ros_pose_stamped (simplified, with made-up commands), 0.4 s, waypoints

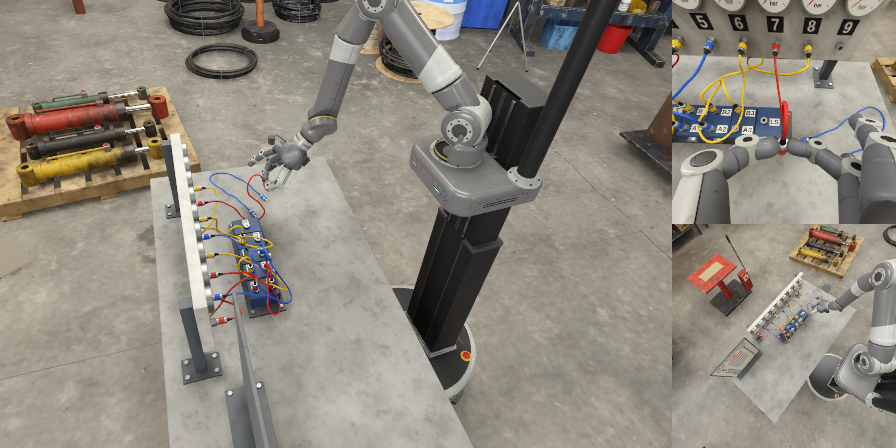R 549 -282 1033, 66 -4 -75, -7 -100 -1, 8, tips 0 -18 158, 30 93 177, 0 13 161, -30 94 177. Base. Camera 835 868 1989, -32 -65 -69, -93 37 8
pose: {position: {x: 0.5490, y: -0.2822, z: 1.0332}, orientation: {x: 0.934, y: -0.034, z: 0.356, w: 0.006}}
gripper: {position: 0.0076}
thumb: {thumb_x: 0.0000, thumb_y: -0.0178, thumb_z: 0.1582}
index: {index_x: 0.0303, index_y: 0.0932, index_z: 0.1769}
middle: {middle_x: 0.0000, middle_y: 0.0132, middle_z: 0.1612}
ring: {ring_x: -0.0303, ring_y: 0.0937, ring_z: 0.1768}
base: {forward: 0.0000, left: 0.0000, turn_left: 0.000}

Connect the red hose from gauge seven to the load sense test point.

pose: {position: {x: 0.6163, y: -0.2420, z: 1.0211}, orientation: {x: 0.869, y: -0.032, z: 0.493, w: 0.011}}
gripper: {position: 0.0000}
thumb: {thumb_x: 0.0000, thumb_y: -0.0027, thumb_z: 0.1481}
index: {index_x: 0.0303, index_y: 0.0935, index_z: 0.1768}
middle: {middle_x: 0.0000, middle_y: -0.0098, middle_z: 0.1463}
ring: {ring_x: -0.0303, ring_y: 0.0945, ring_z: 0.1758}
